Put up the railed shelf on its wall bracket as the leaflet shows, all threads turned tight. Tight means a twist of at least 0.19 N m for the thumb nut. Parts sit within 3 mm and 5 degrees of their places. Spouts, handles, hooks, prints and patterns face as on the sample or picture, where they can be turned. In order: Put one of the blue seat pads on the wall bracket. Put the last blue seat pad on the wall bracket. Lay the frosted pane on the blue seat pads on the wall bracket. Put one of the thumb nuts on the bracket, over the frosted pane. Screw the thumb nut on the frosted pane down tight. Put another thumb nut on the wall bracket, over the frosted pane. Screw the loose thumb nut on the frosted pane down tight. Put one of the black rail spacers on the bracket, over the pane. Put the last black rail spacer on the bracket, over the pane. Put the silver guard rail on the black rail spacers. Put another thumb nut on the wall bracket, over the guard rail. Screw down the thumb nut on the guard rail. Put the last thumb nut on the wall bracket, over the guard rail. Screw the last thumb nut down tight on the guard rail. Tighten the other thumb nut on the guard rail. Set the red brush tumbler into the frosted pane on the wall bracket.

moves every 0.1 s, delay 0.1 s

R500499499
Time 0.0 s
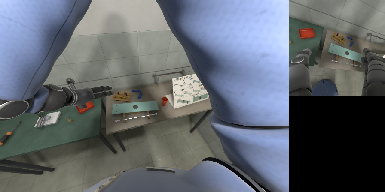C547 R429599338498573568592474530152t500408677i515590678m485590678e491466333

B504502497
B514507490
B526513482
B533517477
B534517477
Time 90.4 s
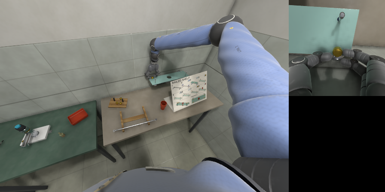C547 R514657462496599512406500466025t500475659i515523659m485522660e587530376

R497499486
R501499483t500505499i500500501
R500499481t500507498i500501501
R498499481t500509498
R500500485t500510497i500501500
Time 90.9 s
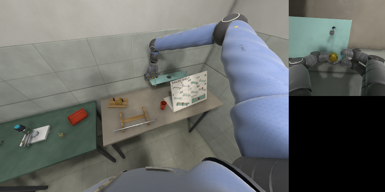C547 R514657456496599512406500466031t500469661i515522660m485523660e590528375

R510500494t500511496
R520499503i500502500
R517499509
R505499512t500498501
R498499514t500496502e485503505
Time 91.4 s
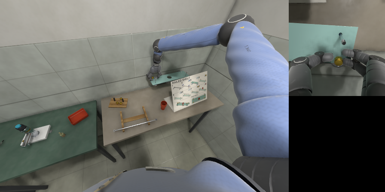C547 R520657457496599512406500466024t500480657i515524660m485529662e595529374

R495499514t500495502m500493498
R493499513m500493498
R490499510m500494498
R484499503i500497501m500499500
R481499495i500496500m500501500
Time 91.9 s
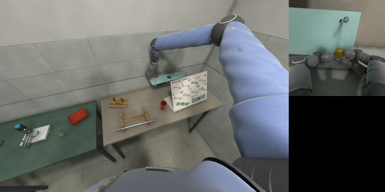C547 R515657463496599512406500466026t500475659i515524660m485522660e587530376

R487499489
R496499486i500500501
R500499483t500504499i500501501
R499499481t500506498
R498499481t500509497e507500498
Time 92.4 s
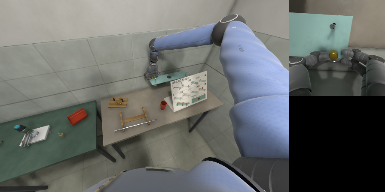C547 R514656457496599512406501466032t500468661i515523660m485523660e590529375

R500500485t500510497i500501500e507500498
R510499494t500511496e509503498
R520499503t500509496e511503497
R517499509t500504498i500501500
R505499511t500497501
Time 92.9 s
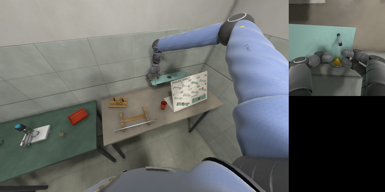C547 R520657455496599512406500466023t500480657i515523660m485526661e596528374

R498499513
R495500514t500496501m500493498
R493500513t500498501m500492498
R491498509m500494498
R492498500i500497501m500498500
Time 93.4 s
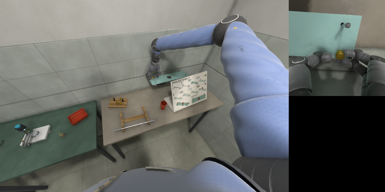C547 R517657462496599512406500466026t500475658i515527660m485522660e589530376

R494499489m500501500
R496499488i500497501m500502501
Ri500499501
hold
Ri500501501
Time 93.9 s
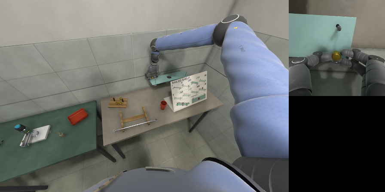C547 R516657459496599512406500466025t500475659i515522660m485523660e591529375

R497499499
R491499502i500502501
R485498505501500499500
R488498500i500503501
R495499490501499500500t500505498e501500500
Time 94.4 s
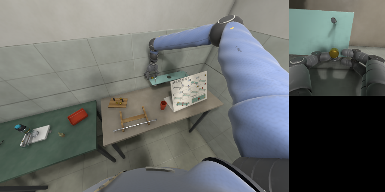C547 R512657460497599513406501466030t500470660i515522660m485523660e587530376

R499499484e507498498
R499499481t500508497i500502501
R498499481t500511496
R500499485t500513496
R510499494t500512495
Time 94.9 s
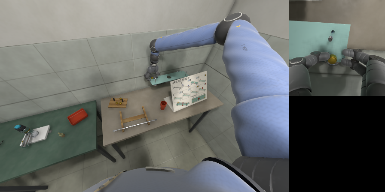C547 R514657454496599513406501466029t500472660i515524660m485523660e593528374

R520499503t500510495
R516499509t500503498
R505499512t500496502
R498500514t500494503i500499500m500496499
R495500514i500499499m500494498
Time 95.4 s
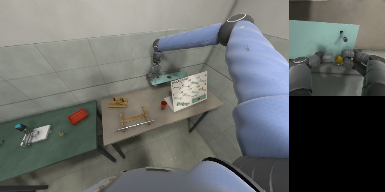C547 R520656458496599513406501465025t500479657i515525661m485529662e595528374

R493500512m500493498
R490499511m500494498
R484499504i500496500m500498500e480502506
R481499495m500501500
R487498489
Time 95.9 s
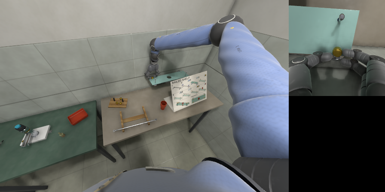C547 R513657461496599513406501465026t500474659i515522659m485522660e587529376

R497498486
R500499482
R499499481t500507498i500501500
R498499482t500509497
R500499486t500511496
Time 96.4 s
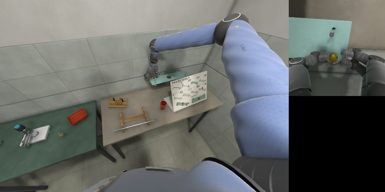C547 R514657455496599513406501466031t500469661i515523660m485523660e592528375

R510499495t500511496
R520499503t500509496
R516499509t500503499
R504499511t500497501
R498499513t500495502e484504506
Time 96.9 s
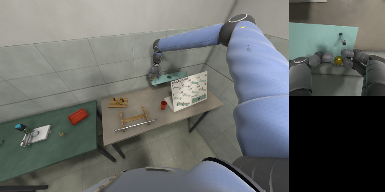C547 R520656457496599513406501465024t500479657i515523660m485529661e596529374

R495500514m500494499e482503506
R493500513m500492499
R490499510m500494499
R485499503m500499500
R481499495i500496500
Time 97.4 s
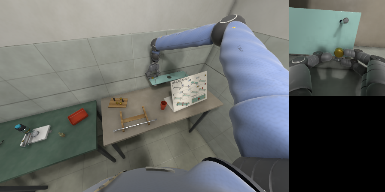C547 R515657462496599513406501465025t500475659i515524660m485521660e588529376

R487499489m500502500
R496498486
R500499483t500504499
R499499481t500507498i500501500
R498499482t500509497
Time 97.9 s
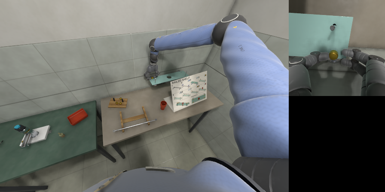C547 R514657457496599513406501465032t500468661i515522660m485523660e589529375

R500499486t500511496
R510499495t500511496
R520499503e509499497
R516499509t500502499e501501500
R504498511t500497501
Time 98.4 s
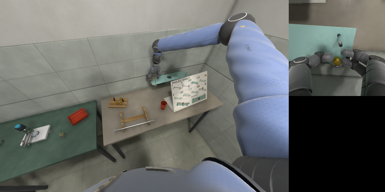C547 R520656455496599513406501465022t500480657i515523660m485526660e596528374

R498499513t500496502
R495500514t500496502m500494499
R493500512t500498501m500493498
R492499511m500495499
R493500500m500499500
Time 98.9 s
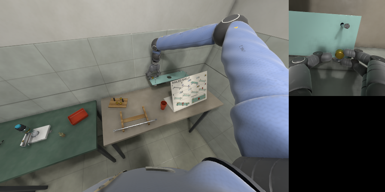C547 R517657462496599513406501465027t500475659i515527660m485522660e590529376

R495499488i500495500
R497499488m500502500
R498498494
Rm500501500
hold
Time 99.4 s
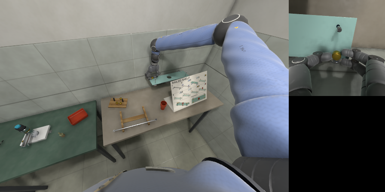C547 R516657459496599513406501465025t500475659i515522660m485523660e591529375

Ri500501500
hold
R495499499i500502500
R489499501
R488499499i500502501
R494499492
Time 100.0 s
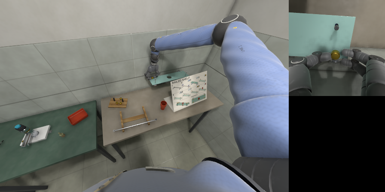C547 R514657459496599513406501466029t500472660i515523660m485524660e589529376

R498499486t500506498
R498500482t500508497e504499499
R500499484t500510497
R506499488499500500500t500511496
R512499496t500510496
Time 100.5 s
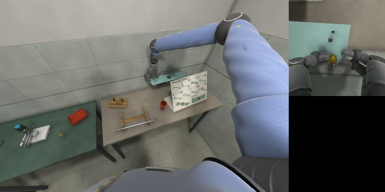C547 R514657454496599513406501466030t500471660i515524660m485524660e592528374

R516499504t500501499
R511499509t500497501
R502499510t500496502
R497499511
R497500513t500498501m500495499
